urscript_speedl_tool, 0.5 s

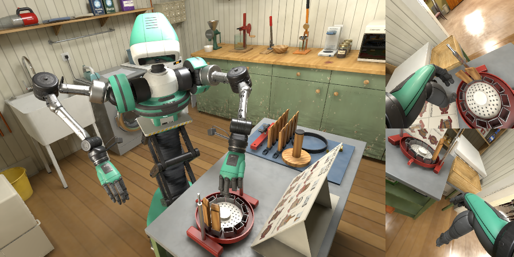R -372 672 697, 0 100 0, 66 0 -75, 96, tips 15 -12 123, 21 105 125, 4 106 125, -12 107 122, -28 104 102. L 64 602 594, 1 100 -1, 44 1 90, 24, tips 15 -27 124, 24 -66 125, 7 -66 125, -10 -40 66, -22 -39 60. Base. Camera 808, -5 50 86, 99 10 0

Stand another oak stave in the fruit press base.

speedl(in_tool([0.000, 0.000, 0.000, 0.00, 0.00, 0.00]), a=5) # right
rq_move(0) # right
set_thumb([0.000, 0.000, 0.000]) # right
set_index([0.000, 0.000, 0.000]) # right
set_middle([0.000, 0.000, 0.000]) # right
set_ring([0.000, 0.000, 0.000]) # right
set_little([0.000, 0.000, 0.000]) # right
speedl(in_tool([-0.107, 0.249, -0.012, -0.02, 0.00, 0.01]), a=5) # left
rq_move(192) # left
set_thumb([0.000, 0.000, 0.000]) # left
set_index([0.000, 0.000, 0.000]) # left
set_middle([0.000, 0.000, 0.000]) # left
set_ring([0.000, 0.000, 0.000]) # left
set_little([0.000, 0.000, 0.000]) # left
set_base([0.000, 0.000, 0.000])
